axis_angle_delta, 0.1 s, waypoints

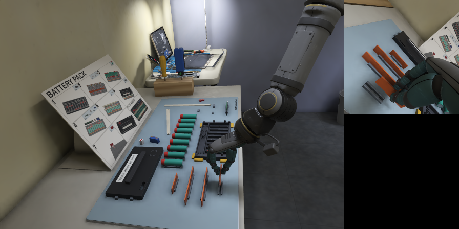R 552 -19 52, 9 -4 -100, 96 -27 10, 0, tips 13 34 105, 18 45 106, 3 45 105. Base. Camera 655 487 481, 0 -89 -45, -99 6 -12

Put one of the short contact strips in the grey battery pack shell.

position: -4.2 -10.8 0.7; rotation: -1.00 0.00 0.00 5.3; thumb: 0.1 0.8 -0.3; index: 0.0 -0.6 -0.2; middle: 0.0 -0.2 -0.1
base: 0.0 0.0 0.0
